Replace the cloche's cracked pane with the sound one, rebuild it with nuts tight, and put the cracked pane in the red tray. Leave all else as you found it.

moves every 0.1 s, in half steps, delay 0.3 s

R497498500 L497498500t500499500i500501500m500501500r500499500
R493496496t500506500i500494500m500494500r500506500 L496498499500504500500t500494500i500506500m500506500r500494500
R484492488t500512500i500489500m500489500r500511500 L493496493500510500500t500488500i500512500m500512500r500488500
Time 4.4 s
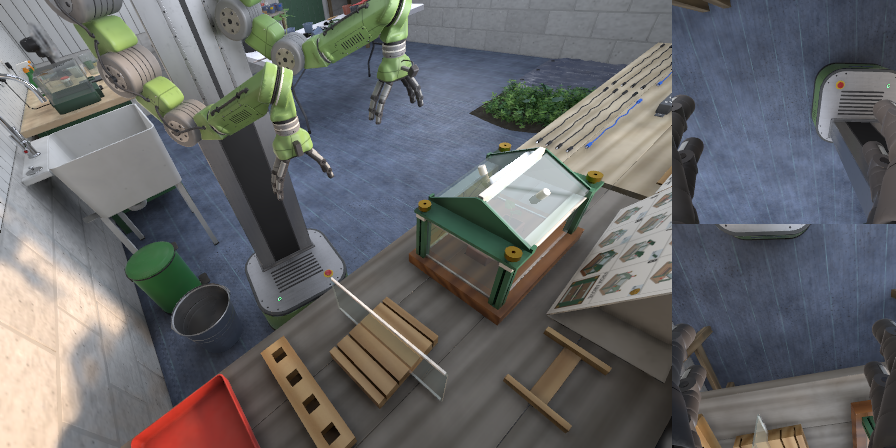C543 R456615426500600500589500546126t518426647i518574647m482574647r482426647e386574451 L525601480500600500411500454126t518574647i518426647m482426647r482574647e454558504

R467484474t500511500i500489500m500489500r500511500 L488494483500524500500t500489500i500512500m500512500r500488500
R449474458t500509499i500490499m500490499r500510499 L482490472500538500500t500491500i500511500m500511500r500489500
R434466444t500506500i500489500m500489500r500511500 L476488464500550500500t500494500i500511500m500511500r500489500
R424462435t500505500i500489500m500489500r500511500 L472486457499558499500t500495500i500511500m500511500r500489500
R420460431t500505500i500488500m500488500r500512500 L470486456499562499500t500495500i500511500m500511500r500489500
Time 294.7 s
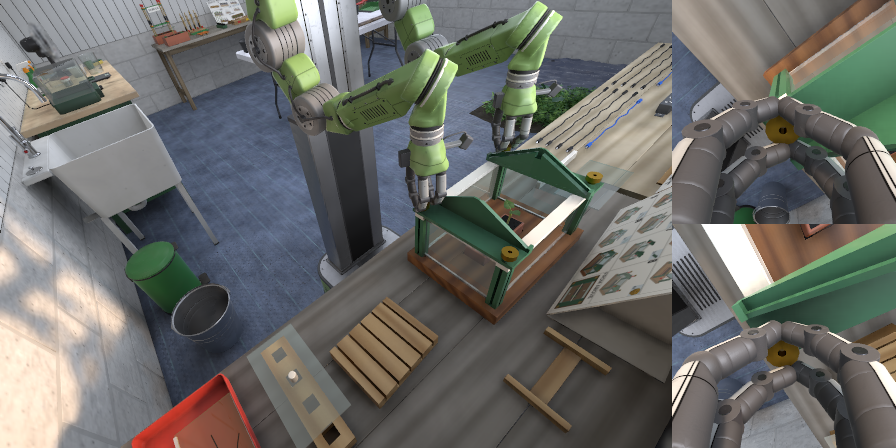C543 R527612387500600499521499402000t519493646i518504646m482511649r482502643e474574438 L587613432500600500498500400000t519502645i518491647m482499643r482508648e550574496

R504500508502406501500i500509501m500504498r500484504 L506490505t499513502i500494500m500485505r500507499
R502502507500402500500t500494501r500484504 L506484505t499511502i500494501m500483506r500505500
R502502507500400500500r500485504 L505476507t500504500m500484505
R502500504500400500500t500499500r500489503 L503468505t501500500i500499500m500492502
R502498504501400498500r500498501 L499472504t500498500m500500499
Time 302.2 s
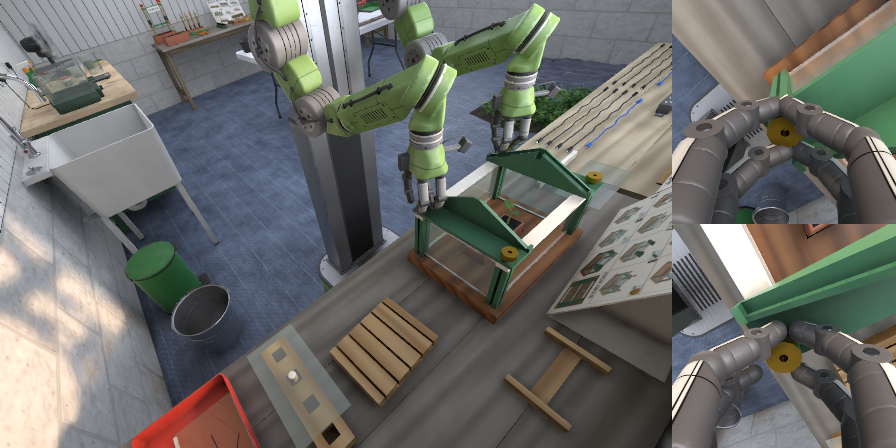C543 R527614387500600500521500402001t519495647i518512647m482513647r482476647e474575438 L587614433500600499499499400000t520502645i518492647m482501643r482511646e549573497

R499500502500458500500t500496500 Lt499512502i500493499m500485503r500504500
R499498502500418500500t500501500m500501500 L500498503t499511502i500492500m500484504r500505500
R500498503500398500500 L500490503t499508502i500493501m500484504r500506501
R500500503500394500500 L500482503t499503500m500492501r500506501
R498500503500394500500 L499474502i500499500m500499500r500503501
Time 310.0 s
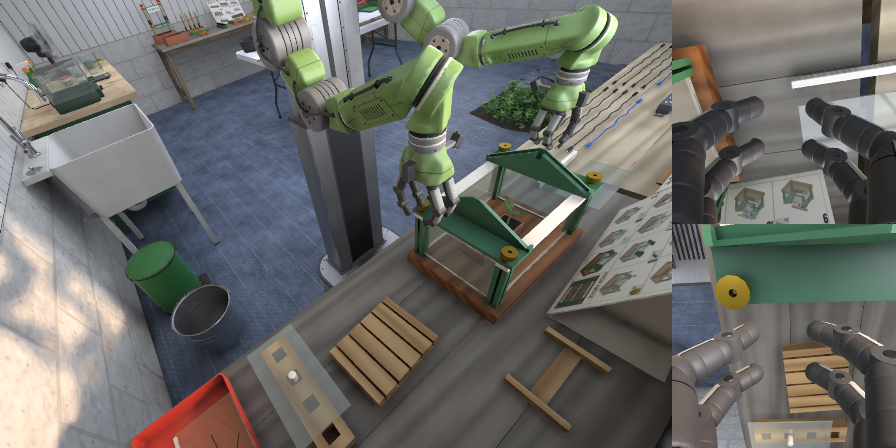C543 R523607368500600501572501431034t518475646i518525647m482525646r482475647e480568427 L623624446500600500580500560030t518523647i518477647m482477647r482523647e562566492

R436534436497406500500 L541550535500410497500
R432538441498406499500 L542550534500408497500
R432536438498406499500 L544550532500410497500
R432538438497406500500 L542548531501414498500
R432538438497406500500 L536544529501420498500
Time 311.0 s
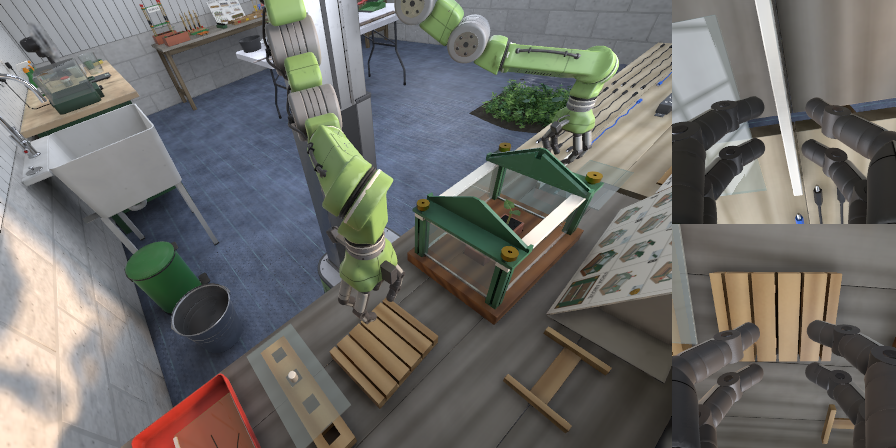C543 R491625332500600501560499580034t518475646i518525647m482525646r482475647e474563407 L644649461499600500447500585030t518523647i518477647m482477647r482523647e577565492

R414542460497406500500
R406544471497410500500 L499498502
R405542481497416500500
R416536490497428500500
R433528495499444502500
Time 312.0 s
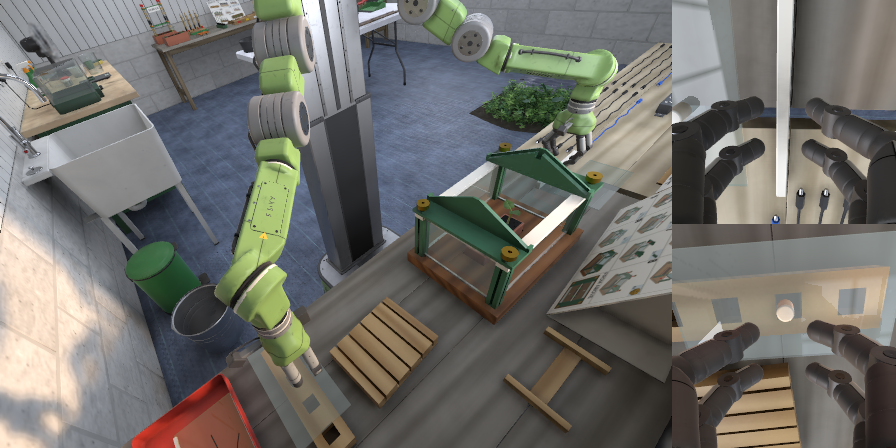C543 R454643318500600500440500580034t518475646i518525647m482525646r482475647e461557391 L646650462500600500439500579030t518523647i518477647m482477647r482523647e578565491

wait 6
R500498503
hold
hold
R500508503498498499500 L499510502
R500520503t500502500i500497500m500498500r500503500 L497520500t500497500i500502500m500502500r500498500
R499530502t500503499i500495498m500496499r500504499 L497530500t500495498i500506498m500506498r500494498
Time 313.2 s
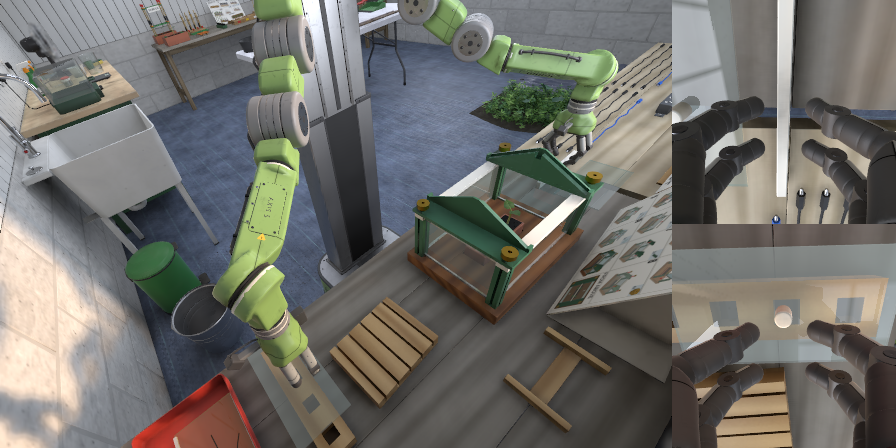C543 R454643318499600500439500579034t518475646i518525647m482525646r482475647e461557391 L646650462500600500439500579030t518523647i518477647m482477647r482523647e578565491

R500532500t500508498i500487496m500488497r500512497 L500534500t500498500i500502500m500502500r500498500
R500526500t500501500i500497500m500498500r500502500 L499528502
R500516503t500505499i500492498m500493498r500508498 L499518502t500499501i500501501m500500501r500499501
R500508503t500510498i500487496m500487496r500514496 L500510503498500499500t500495500i500504500m500504500r500496500
R499504504t500516494i500479491m500479491r500521491 L500504503t500494500i500505500r500495500
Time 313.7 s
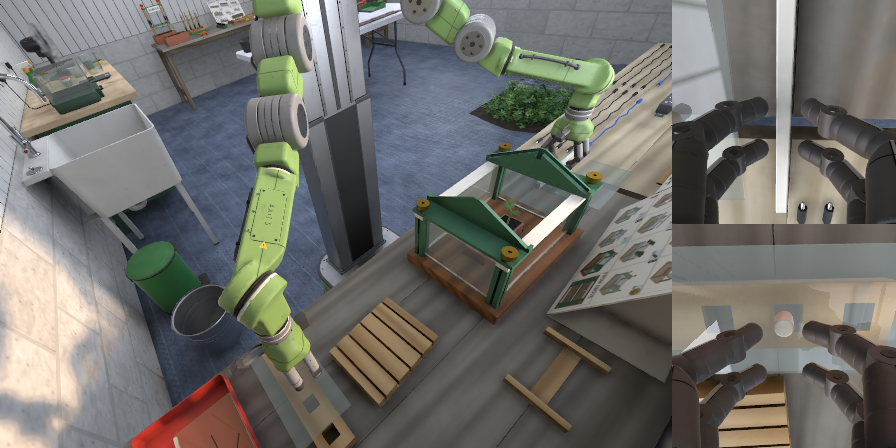C543 R454650318500600500438500579021t518480645i518517644m482518645r482482645e461557388 L645657461500600501439499579023t518520646i518480646m482480646r482520646e580566490

Rm500483493r500516493 Lt500494500i500505500m500505500r500495500
Rt500514495i500481492m500488495r500512495 Lt500495500i500505500m500504500r500495500
Rm500489496 Lt500495500i500505500m500504500r500495500
Lt500494500i500505500m500505500r500495500
Lt500500499i500500499r500495500
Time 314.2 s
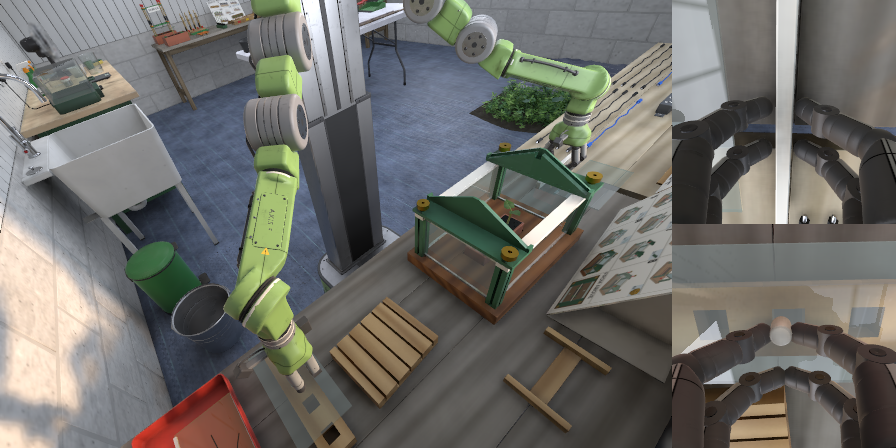C543 R454652318500600500438500579010t518485644i518512643m482506641r482494641e461557388 L645659462500600500439500579012t518513647i518485647m482484646r482515647e580566490

Lt500495498i500506498m500505499r500495498
L499500502t500489495i500516493m500514494r500486493
Lt500483492i500524488m500522488r500478488
L499498502t500482491i500526487m500524487r500476487
L499490502r500477488
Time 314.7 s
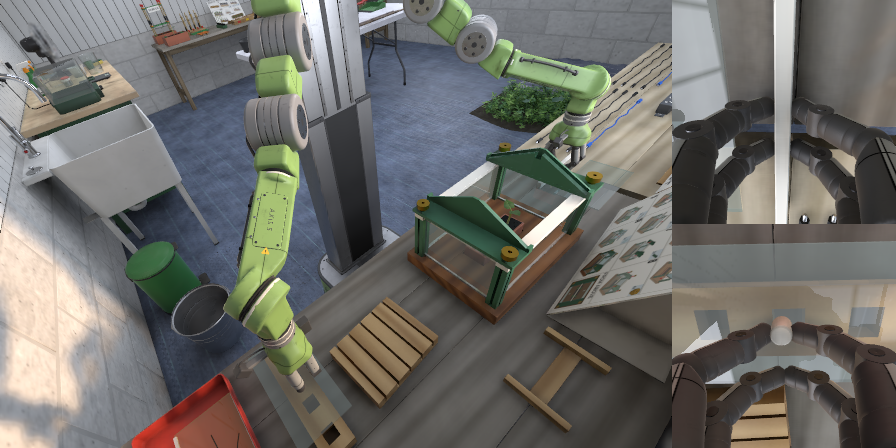C543 R454652318500600499438500579010t518486645i518512644m482506642r482495642e461557388 L646659462500600500439500579008t518511647i518487647m482487647r482511647e580566490

L499482502
L497474500
L494466498
L484452488498500499500
L473438476
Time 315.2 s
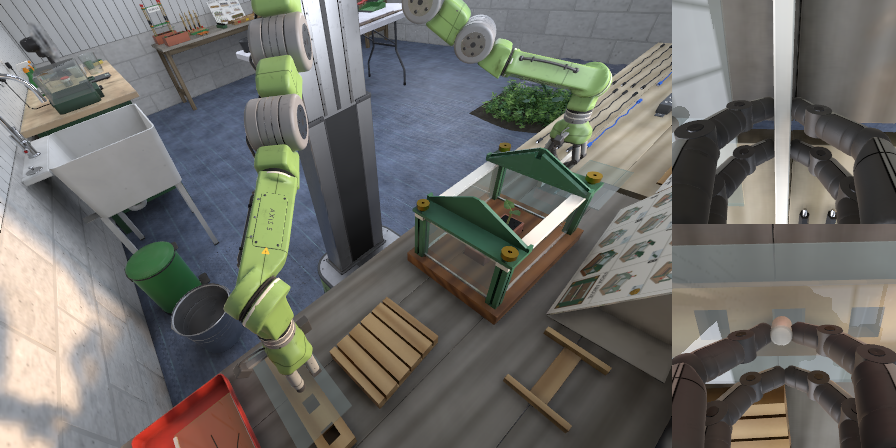C543 R454652318500600499438500579010t518486645i518512644m482506642r482495642e461557388 L645656461500600500439500579006t518510646i518488646m482488646r482510646e579566491

L460420466496500499500
L452404457494500498500
L446396452494500498500
L444394451497500498500
L447394451497502498500
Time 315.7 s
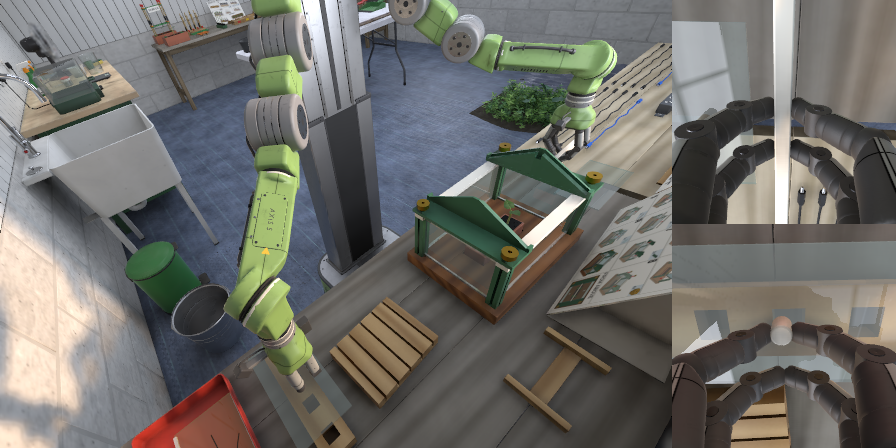C543 R454652318500600500438500579010t518486645i518512644m482506642r482495642e461557388 L638638454503600497439504579006t518510646i518488646m482488646r482510646e569564493

L447396451494502498500
L446396452493500499500
L444396451496500499500
L443398447496500499500
L438402443494500498500
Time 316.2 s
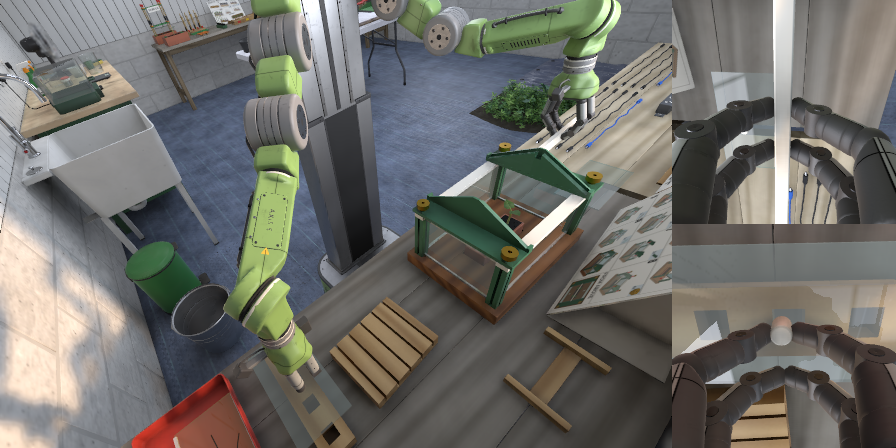C543 R454652318500600500438500579010t518486645i518512644m482506642r482495642e461557388 L624611441507599492439510579006t518510646i518488646m482488646r482510646e560558494

L430418437492500497500e488476486
L421434429492500497500e488490480
L414460422492500497500e486498479
L409482415491502495500e485502478
Re498490493 L407506414491502495500e482508478
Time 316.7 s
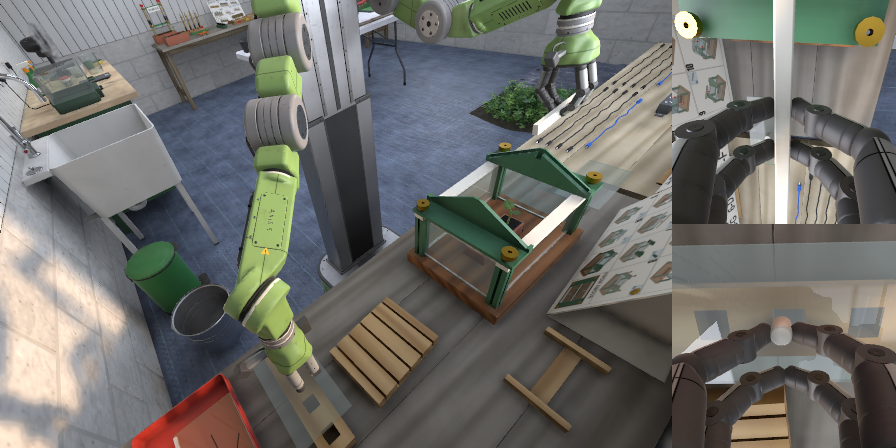C543 R454652318500600499438500579010t518486645i518512644m482506642r482495642e461558388 L607588425511599487440517578006t518510646i518488646m482488646r482510646e556551491

L408522417489500494500e482514478
Re500494497 L412530420489500494500e483518476
L418534427491502495500
L432528438491502498500
L446522452492500497500
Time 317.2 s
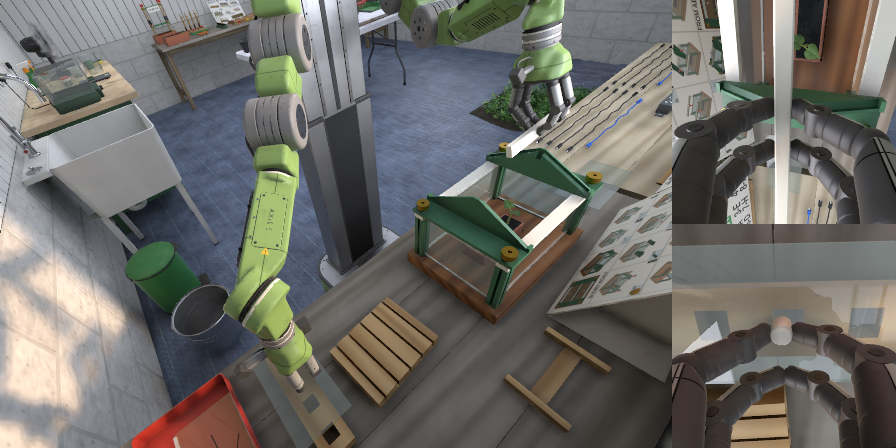C543 R454652318500600499438500579010t518486645i518512644m482506642r482495642e461557388 L584590403516597480442526577006t518510646i518488646m482488646r482510646e551553486

L462514467494500498500
L476508481
L489504494
hold
L500500503497500500500
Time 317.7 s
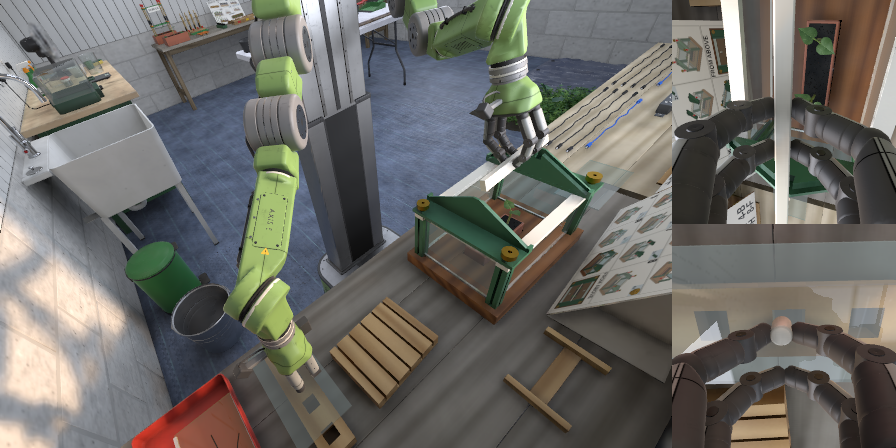C543 R454652318500600499438500579010t518486645i518512644m482506642r482495642e461557388 L572595391519595476443530576006t518510646i518488646m482488646r482510646e548555480

hold
hold
hold
hold
hold
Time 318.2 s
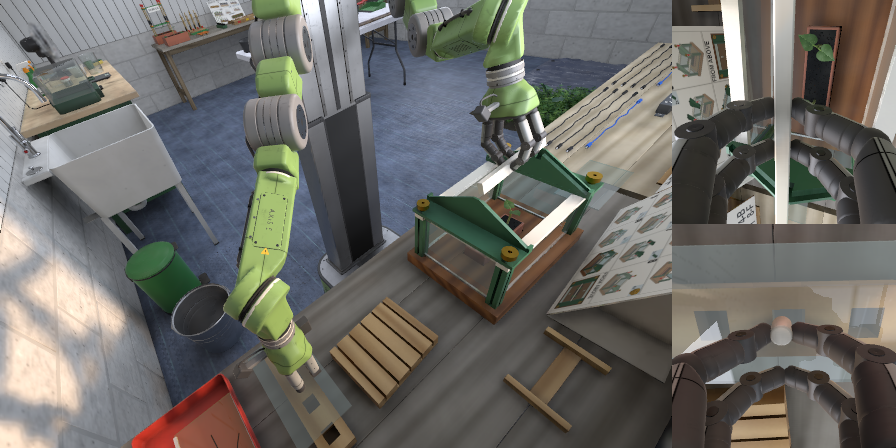C543 R454652318500600499438500579010t518486645i518512644m482506642r482495642e461557388 L571596391519595475443531576006t518510646i518488646m482488646r482510646e548555481

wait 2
L500504500501502498500
R500498503t500510496i500486494m500491496r500509496 L498510499502502497500
Rt500504499i500495499m500497499r500503499 L500516500501502496500
R500496503t500499500i500501500m500501500r500499500 L500518503
R500488503t500499500i500501500m500501500r500499500 L499516504
R500478503t500498500i500501500m500502500r500498500 L500512503
R500466503t500498500i500502500m500502500r500498500 L500510503
R500462503t500494500i500506500m500508501r500492501 L499508504
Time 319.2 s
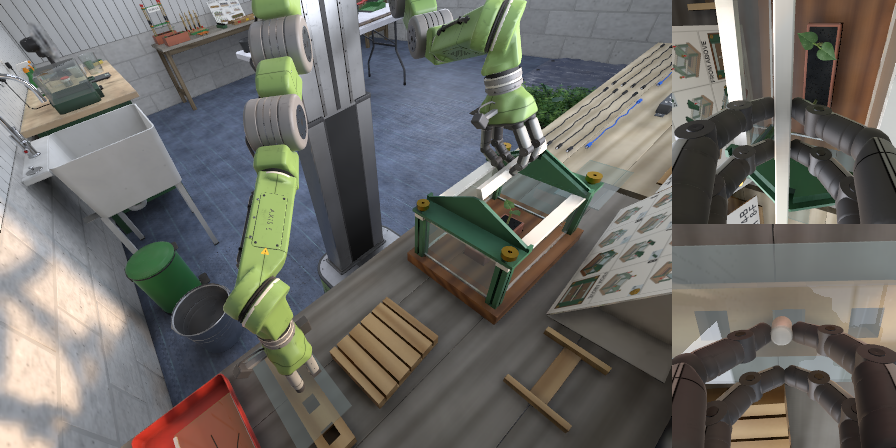C543 R454651318500600500438500579013t518484646i518513645m482507643r482493643e461557389 L571599390520595476444532577006t518510646i518488646m482488646r482510646e548556481

R500468503t500494501i500509501m500513503r500487503
R500476503t500495500i500508501m500513503r500487503 L498506506
Rt500497500i500506501m500510502r500490502 L498506506504500501500
Ri500503501m500506501r500494501 L498508506508500503500t500484492i500524488
Rt500499501i500502501m500503501r500497501 L502510501517500511500
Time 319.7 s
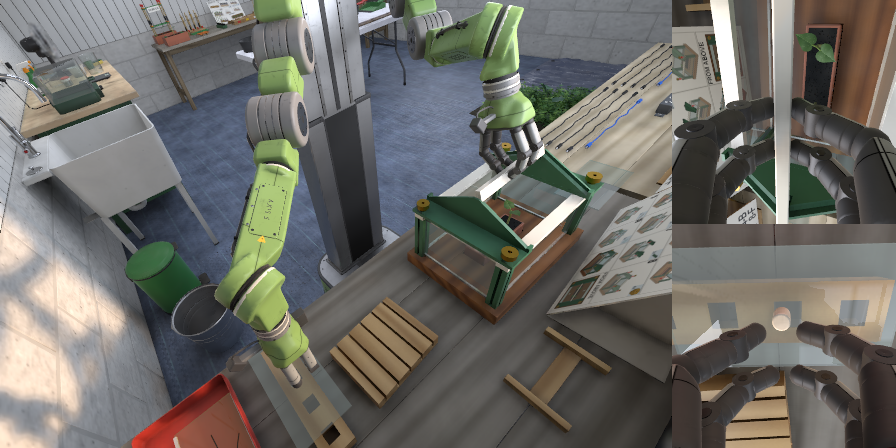C543 R454644318500600499438501579026t518478646i518520645m482517644r482483644e461557391 L571601391520595475444532576006t518510646i518488646m482488646r482510646e548557481

Rm500502501r500498501 L505510497526500518500
R502498501 L507512495529500521500
L507514495529500521500
L505514497522500515500
L503510500514500508500
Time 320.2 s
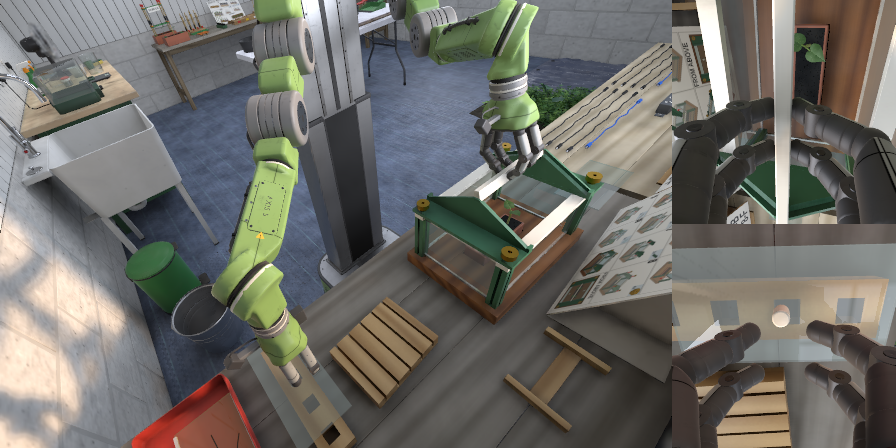C543 R454643318500600499438500579033t518475647i518525647m482525646r482475646e461557391 L571601390511598487442517580006t518510646i518488646m482488646r482510646e551551472

L502510504508500503500
hold
hold
hold
L500510503
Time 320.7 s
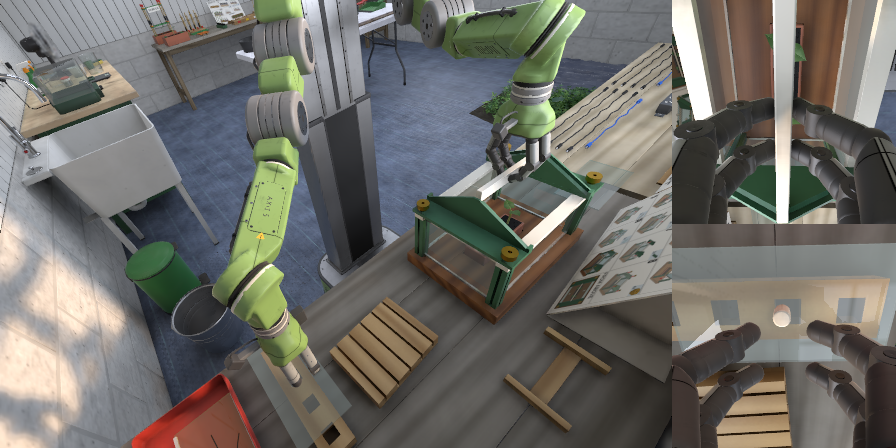C543 R454643318500600500438500579033t518475647i518525647m482525647r482475647e461557391 L572602390502600500441501581006t519510646i518488645m482489646r482511646e553547465

hold
hold
R502508501 L500504503
R501520498t501502500i500497500m500497500r500503500 L500498503
R501530498t501505499i500494499m500494499r500506499 L500490503
R500532500500500500500t500502500i500498500m500498500r500502500 L499480504500500497500
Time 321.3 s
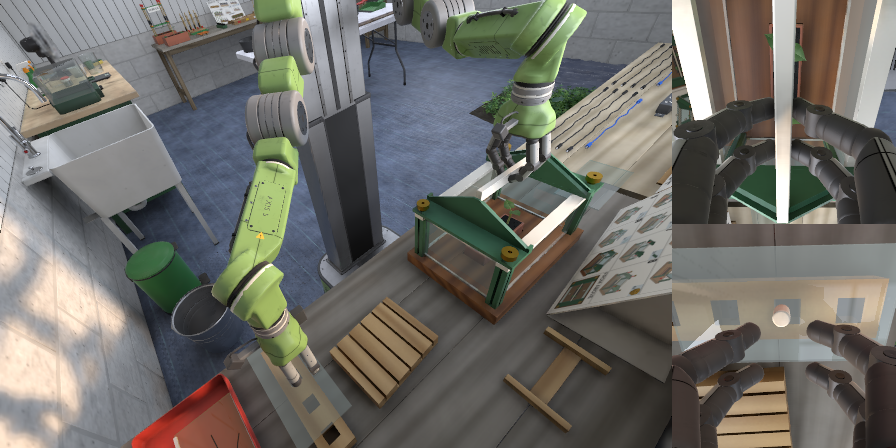C543 R454643318500600499438500579033t518475647i518525647m482525647r482475647e461557391 L572602390502600500441501581006t519510646i518488645m482489646r482511646e553546465

R500526503 L498478506492500491500
R499516504t500502500i500498500m500499500r500502500 L497480508484500482500
R501506506t500505500i500495500m500496500r500504500 L495484509480500477500
R501502506t500505500 L495488509479500475500
Rt500505500i500496500m500496500r500504500 L497492508481500479500
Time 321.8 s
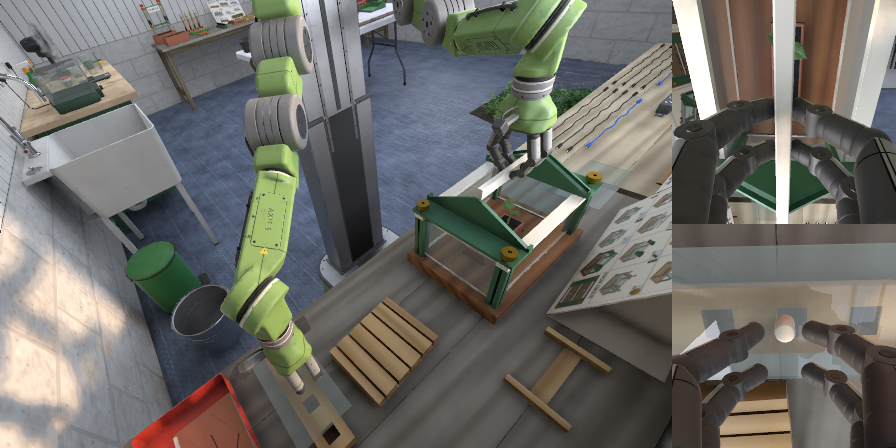C543 R454651317500600500438500579027t518478647i518522646m482522646r482478646e461556387 L572599390506600497441506581006t519510646i518488646m482489646r482511646e551547469

Rt500505500i500495500m500496500r500504500 L498496506484500485500i500523489r500476487
Rt500505500m500496500r500504500 L500498503492500491500
Rt500500499i500495500m500496500r500504500
Rt500499500i500501500m500496501r500504501
Ri500500499m500496500r500504500
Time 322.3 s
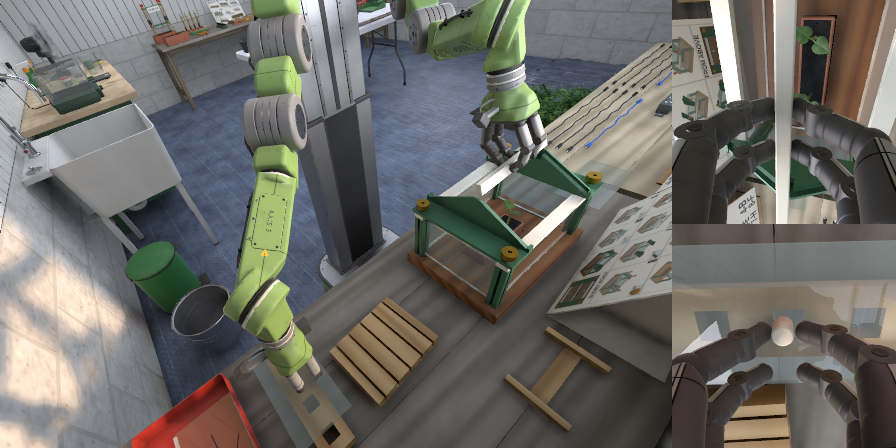C543 R454652317500600500438500579014t518486647i518515647m482516646r482484646e461556387 L571596390523595481444529578006t519510646i518488646m482489646r482511646e547553478

Rm500495500r500505500
Rm500494500r500506500
Rm500495500r500505500
Rm500495500r500505500
R500496503t500508497i500492497m500492496r500508496
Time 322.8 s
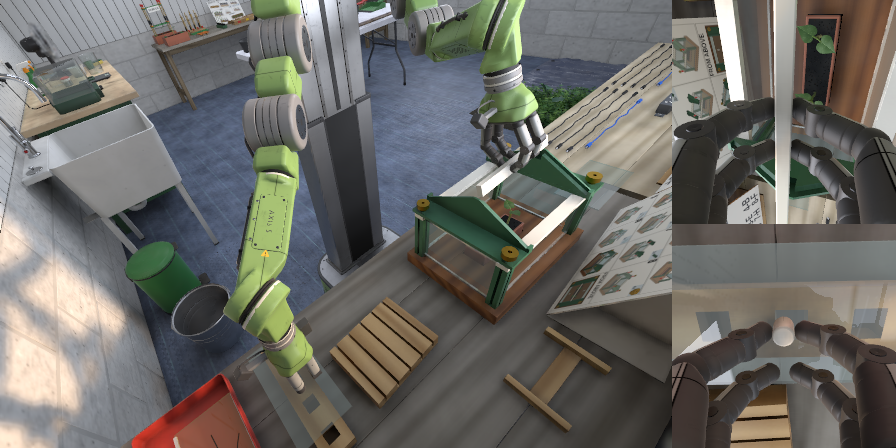C543 R454652317500600500438500579015t518485647i518516646m482510647r482490647e461556387 L571596390524595481445530578006t519510646i518488646m482489646r482511646e547553478

Rt500514494i500482493m500483491r500517491
Rt500519492i500475489m500476486r500524486
Ri500476489
Rm500478487r500522487
Rt500516492
hold
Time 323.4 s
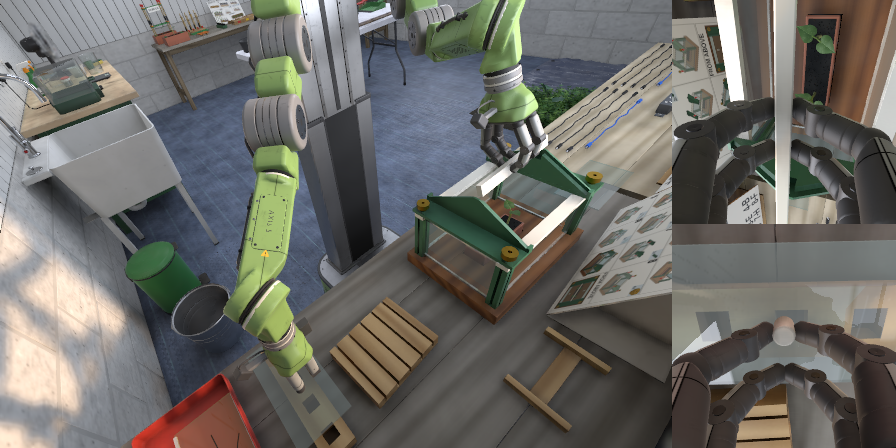C543 R454652317500600500438500579010t518488646i518514646m482505646r482495646e461556387 L571596390524595481445530578006t519510646i518488646m482489646r482511646e547553478

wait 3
R501490506 L500502503500500503500
R501484506 L500506503501498506500
R502478504 L502512504i500522490
R500474503 L501514506
R500476503 L499514504
R499482504 L500512503
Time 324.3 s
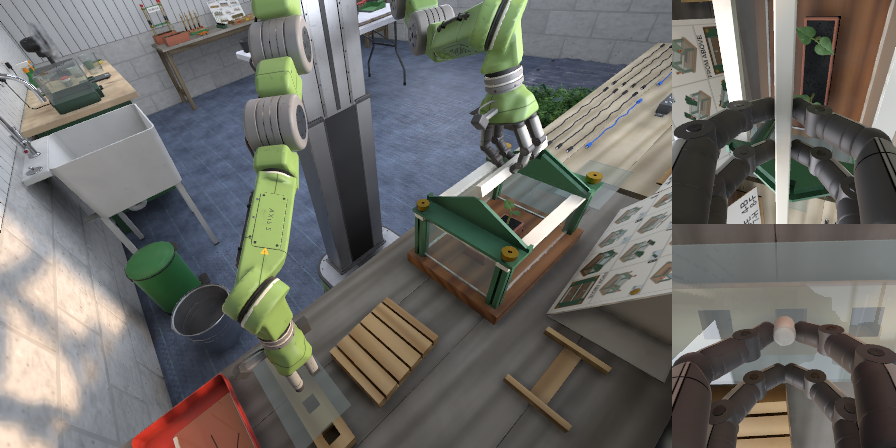C543 R454650317500600500438500579010t518488646i518514646m482505646r482495646e461557389 L571597390522596481443528577006t519510646i518488646m482489646r482511646e548553477

R500490503 L500512503
R500494503 L500508503
L499504504
L498506506
L497506508502500501500
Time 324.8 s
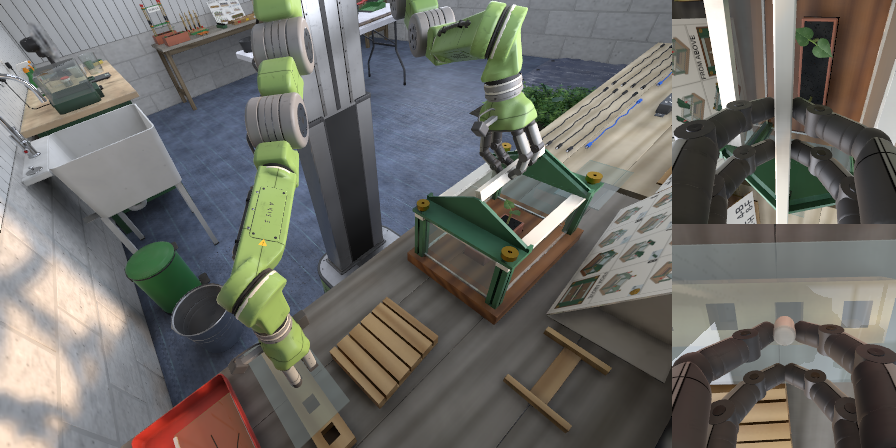C543 R454646317500600500438500579010t518488646i518514646m482505646r482495646e461557390 L571601390521596481443528577006t519510646i518488646m482489646r482511646e548554478

L498506506505500504500
L502506501515500510500
L504508498526500518500
L507512495531500522500
L508512496529500521500
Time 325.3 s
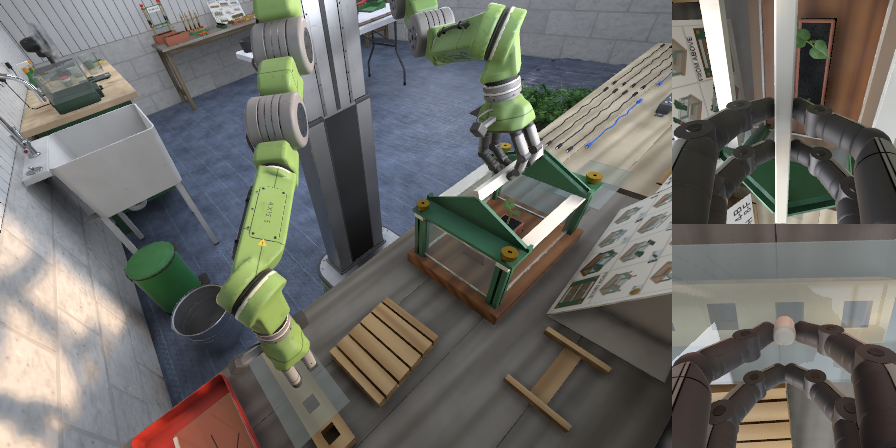C543 R454646317500600500438500579010t518488646i518514646m482505646r482495646e461557390 L571601391519597483443526578006t519510646i518488646m482488646r482510646e548553476

L504510498522500515500
L503508500514500508500
hold
hold
hold
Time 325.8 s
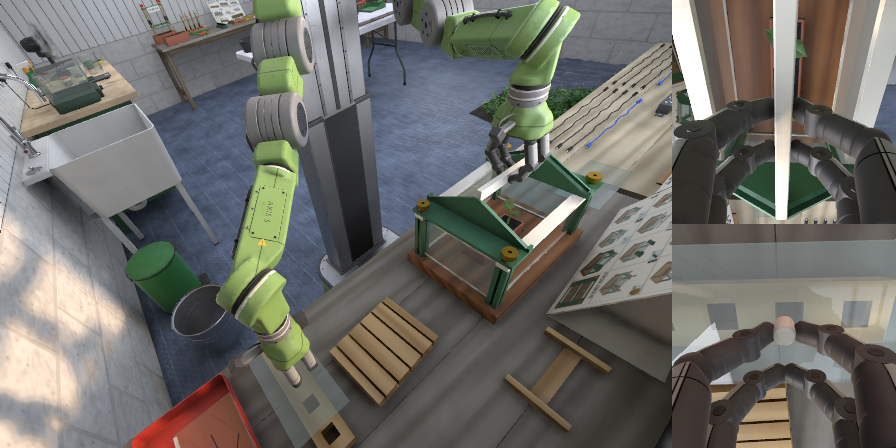C543 R454646317500600500438500579010t518488646i518514646m482505646r482495646e461557390 L571602390504600504441499581006t519510646i518488646m482488646r482510646e553544462

hold
hold
R500498500
R501498498
hold
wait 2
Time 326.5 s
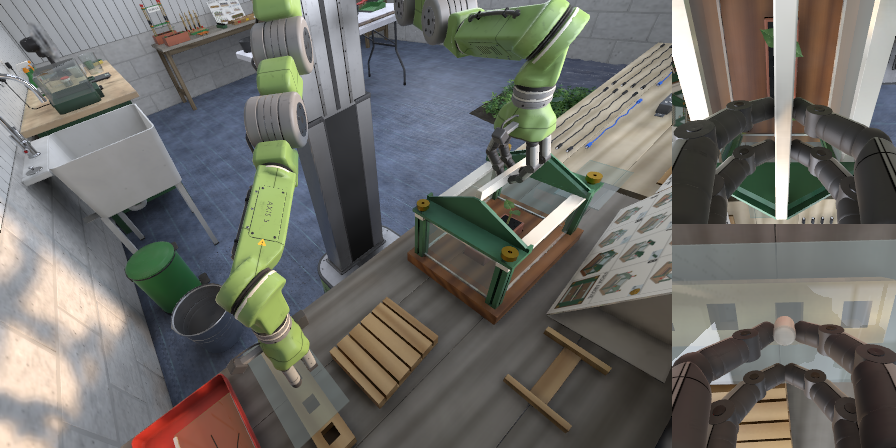C543 R454646317500600500438500579010t518488646i518514646m482505646r482495646e461557389 L572602390503600505441498581006t519510646i518488646m482488646r482510646e554544462

L500504503
R500498503 L500498503
Re500498500 L500490503e501502496
L500480503500500497500
L498476506492500491500
L497478508485498483500
L494486511481498479500
